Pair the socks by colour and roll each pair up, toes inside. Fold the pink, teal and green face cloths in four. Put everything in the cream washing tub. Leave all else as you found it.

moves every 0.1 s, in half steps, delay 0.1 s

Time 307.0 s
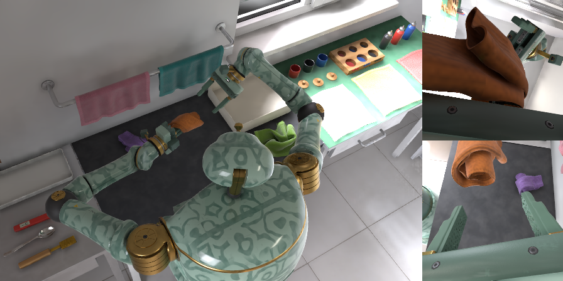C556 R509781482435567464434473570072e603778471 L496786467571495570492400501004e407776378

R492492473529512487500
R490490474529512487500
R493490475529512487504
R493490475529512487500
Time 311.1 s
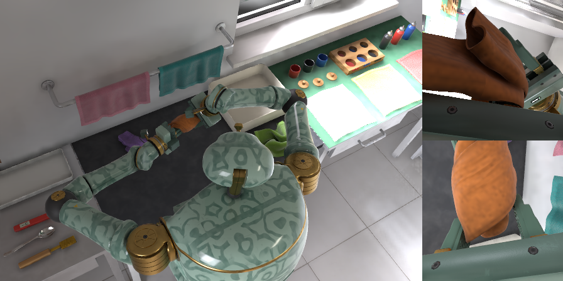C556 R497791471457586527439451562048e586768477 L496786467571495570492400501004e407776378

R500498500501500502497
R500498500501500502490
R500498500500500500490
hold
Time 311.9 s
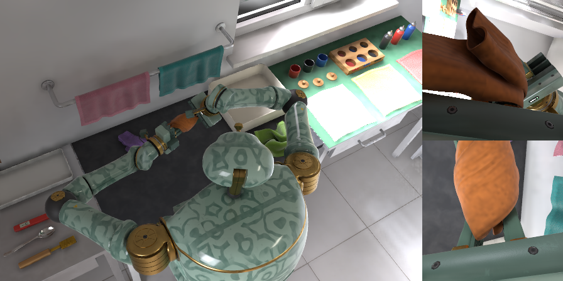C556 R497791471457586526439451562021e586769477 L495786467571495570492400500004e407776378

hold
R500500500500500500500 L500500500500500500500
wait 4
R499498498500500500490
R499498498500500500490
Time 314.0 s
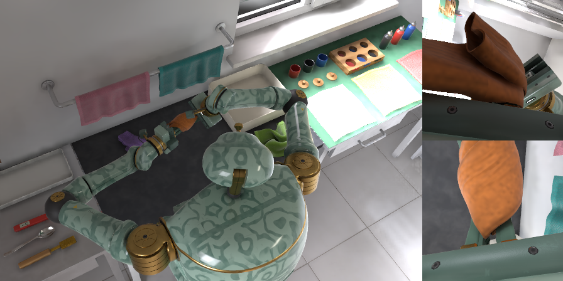C556 R497791471457586527439450562009e586769477 L495785467570494571491400500004e407776377

hold
hold
hold
hold
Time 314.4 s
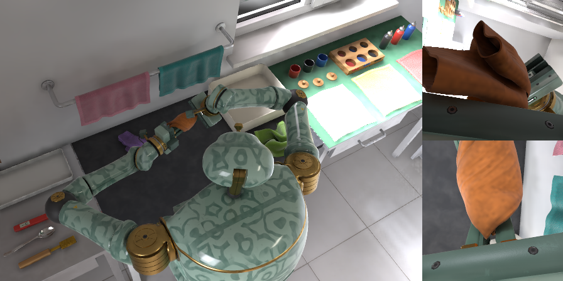C556 R497791471457586527439450562008e586769477 L495785467570494571491400500010e407777377

hold
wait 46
L500500496501502502500
L500502494
L497502493
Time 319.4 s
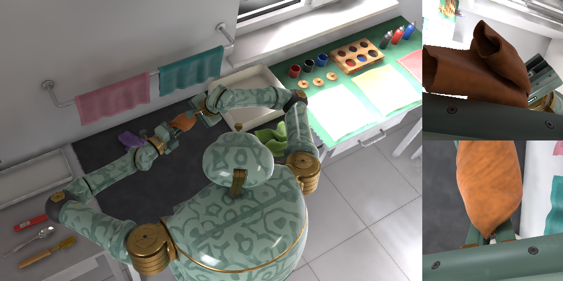C556 R497791471457586527439450562008e586769477 L495785467571494571492400500010e407777377

L495500491498500501500
L495500491
L495500491
L495500491
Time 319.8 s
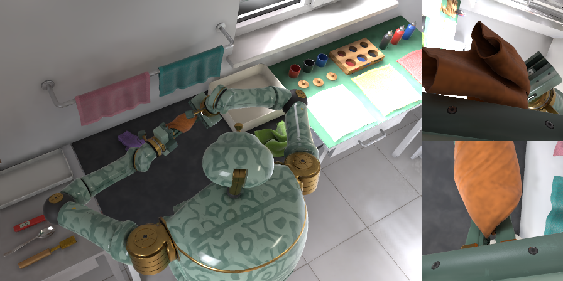C556 R497791471457586527439450562008e586769477 L494786466571495570492400500009e406776376

L493500492
L493500492
L493500492
L495498491
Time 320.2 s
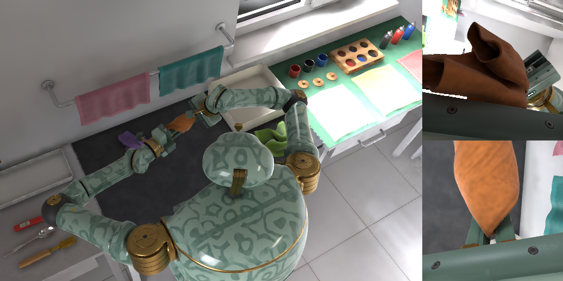C556 R497791471457586527439450562008e586769477 L492786464571495570492400501009e405776374

L495498491
hold
L499500496
hold
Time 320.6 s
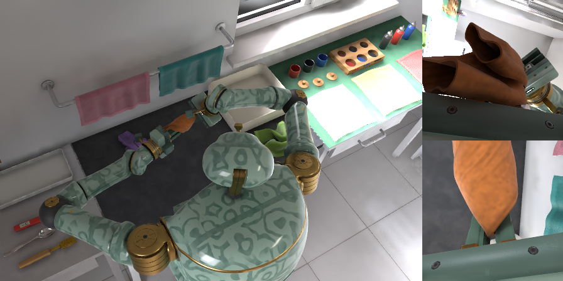C556 R497791471457586527439450562008e586769477 L491786463571495570492400501009e404775373

hold
hold
L497498499489502489500
L497500497479502478500
L496500495473502474500
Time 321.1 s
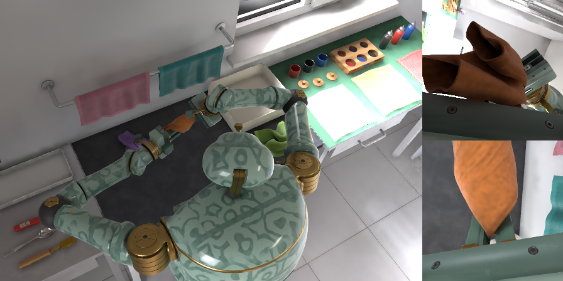C556 R497791471457586527439450562008e586769477 L491786463571495570487401506009e404775373

L495500493473502474500
L495498493473502474500
L498500494472502472500
L498500494472502472500
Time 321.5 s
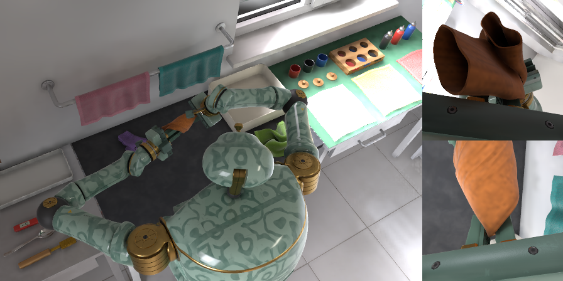C556 R497791471457586527439450562008e586769477 L490786462571495570469408525009e403774371

L496498495473502474500
L495498493473500474500
L495500493473500474500
L496500495472502472500
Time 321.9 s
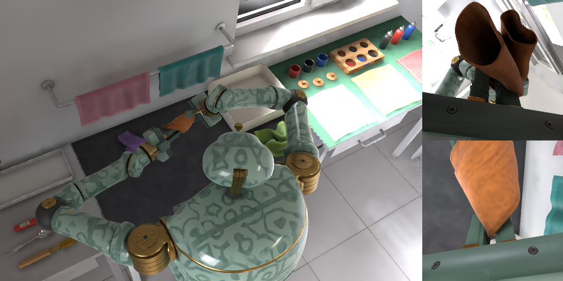C556 R497791471457586527439450562008e586769477 L489786461571495570452423543009e403773370

L496498495475502473500
L496500495473502474500
L496500495474502476500
L499498496485502484500
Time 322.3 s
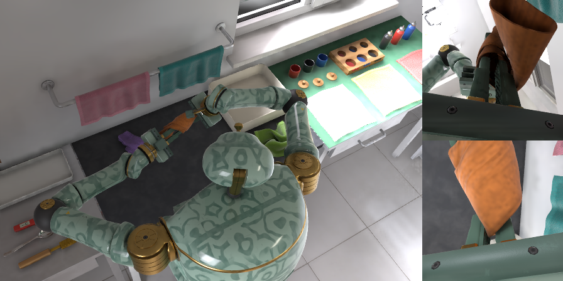C556 R497791471457586527439450562008e586769477 L488786460571495570440444557009e402773369

L499498498495500493500
hold
hold
hold
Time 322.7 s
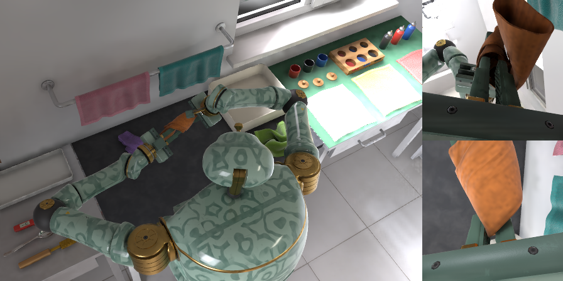C556 R497791471457586527439450562008e586769477 L488786460571495570437450559009e402772369

hold
hold
hold
hold
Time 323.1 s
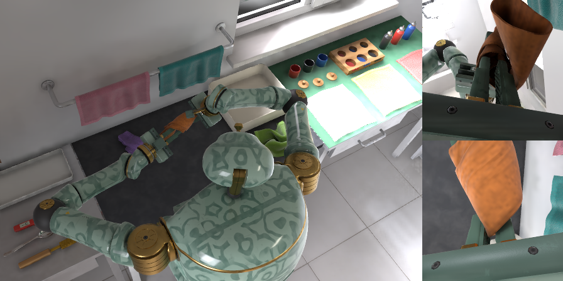C556 R497791471457586527439450562008e586769477 L488786460571494570437449559009e402772369

hold
hold
L498498501
L495494504
L490490508
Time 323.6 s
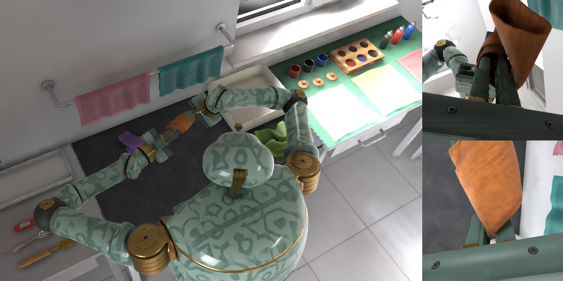C556 R497791471457586527439450562008e586769477 L488786460571494570437449559009e402772369

L488488509
L488488509
L486488509
L488488513
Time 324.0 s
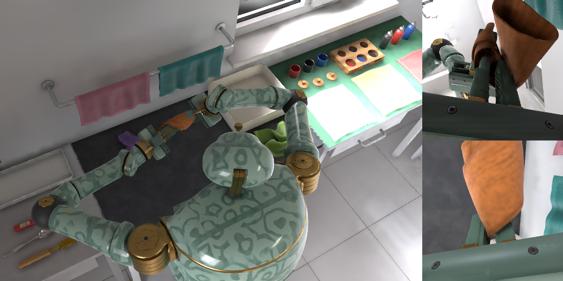C556 R497791471457586527439450562008e586769477 L485784462571494570437449559009e402769370

L490488514
L493490515
L496492517
L500494517
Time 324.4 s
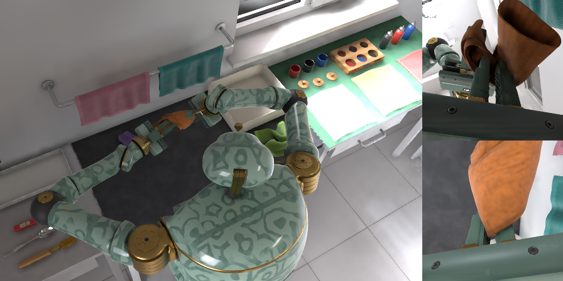C556 R497791471457586527439450562008e586769477 L483782465571494570438449559009e402765371

L505496518
L509496518
L513498517
L513498517
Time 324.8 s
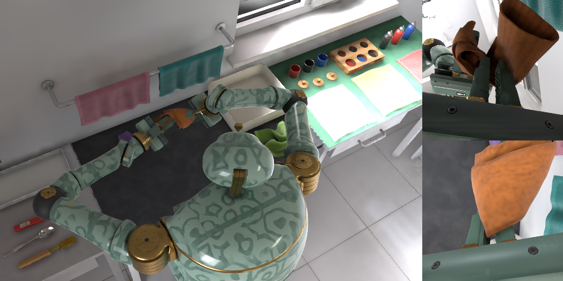C556 R497791471457586527439450562008e586769477 L484781468571494570438449560009e403764375

L513498517
L509500514
L507500508
L503500503
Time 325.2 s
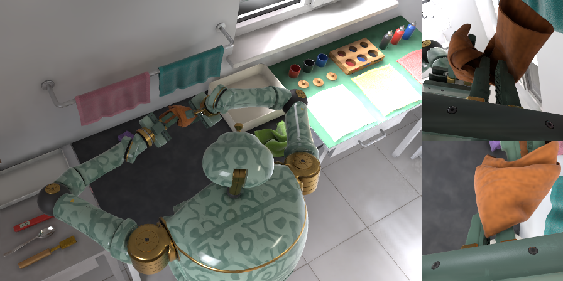C556 R497791471457586527439450562008e586769477 L486781472571494570438449559009e405765378

hold
hold
hold
hold
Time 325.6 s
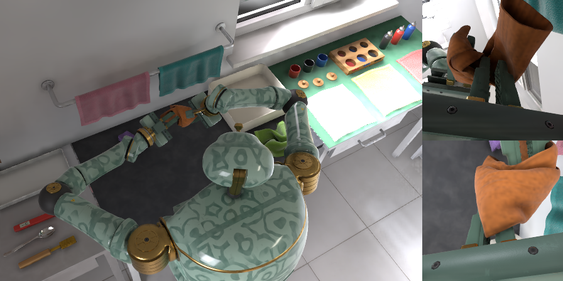C556 R497791471457586527439450562008e586769477 L487781473571494570437449559009e405765379

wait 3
L502498499
hold
L498500505
L494504511
L490508519
L488510524
L486516525
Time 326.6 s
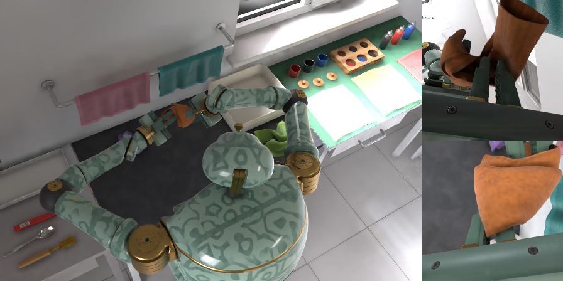C556 R497791471457586527439450562008e586769477 L486782475571494570438449559009e406764380

L486520525
L489524521
L490526519
L493530515
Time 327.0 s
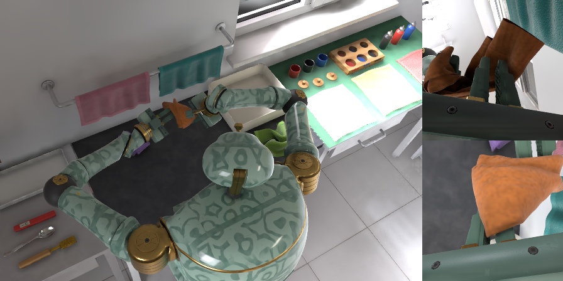C556 R497791471457586527439450562008e586769477 L483786480571494570438449560009e408764384

L494532513498498501500
L497534510
L498534507
L500534504
